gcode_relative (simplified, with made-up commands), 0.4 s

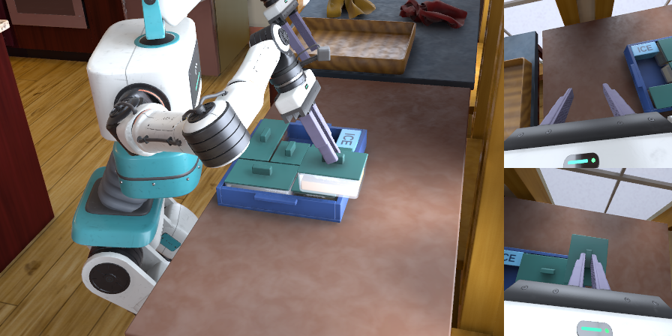R 433 -226 177, 45 -15 -88, -30 -95 1, 14. L 426 345 172, 52 -20 -83, -35 -94 0, 73. Base. Camera 323 -1321 839, -4 85 -53, 100 1 -6

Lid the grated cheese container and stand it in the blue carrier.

T1 G91 G1 X9.2 Y93.1 Z-0.2 A0.0 B0.0 C0.0 S0.0
